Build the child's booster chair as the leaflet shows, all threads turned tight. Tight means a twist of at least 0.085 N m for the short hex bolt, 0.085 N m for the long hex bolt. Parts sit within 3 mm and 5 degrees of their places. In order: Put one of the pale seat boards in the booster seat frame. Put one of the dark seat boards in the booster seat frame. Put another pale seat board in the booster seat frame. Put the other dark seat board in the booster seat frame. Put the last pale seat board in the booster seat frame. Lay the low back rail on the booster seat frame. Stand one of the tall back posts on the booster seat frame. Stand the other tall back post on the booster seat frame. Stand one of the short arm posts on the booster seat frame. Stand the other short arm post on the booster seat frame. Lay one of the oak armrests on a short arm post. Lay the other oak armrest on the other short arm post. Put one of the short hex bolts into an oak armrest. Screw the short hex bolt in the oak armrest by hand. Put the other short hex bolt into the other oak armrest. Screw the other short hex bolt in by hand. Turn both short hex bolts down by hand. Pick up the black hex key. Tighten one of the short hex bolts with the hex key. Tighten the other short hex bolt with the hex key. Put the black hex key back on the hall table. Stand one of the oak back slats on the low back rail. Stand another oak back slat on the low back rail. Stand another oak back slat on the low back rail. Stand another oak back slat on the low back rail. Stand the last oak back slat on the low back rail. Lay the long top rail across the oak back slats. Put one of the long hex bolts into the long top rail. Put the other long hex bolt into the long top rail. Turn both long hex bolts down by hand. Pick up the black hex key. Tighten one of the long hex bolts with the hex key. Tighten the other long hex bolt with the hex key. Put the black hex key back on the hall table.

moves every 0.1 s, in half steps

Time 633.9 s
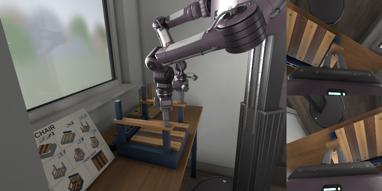C517 R550589484500600500436500423019e533476543 L518589415500600500499500400018e561500359

R502498500 L502498500500464500500
L502500500500488500500
hold
hold
R502498500500500500481 L504498499500500500482
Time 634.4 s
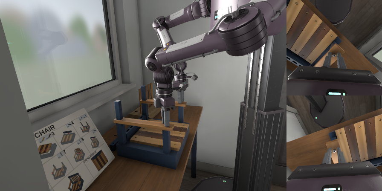C517 R550589484500600500438500422019e533476543 L519589415500600500522500403018e562501359

hold
hold
hold
hold
hold
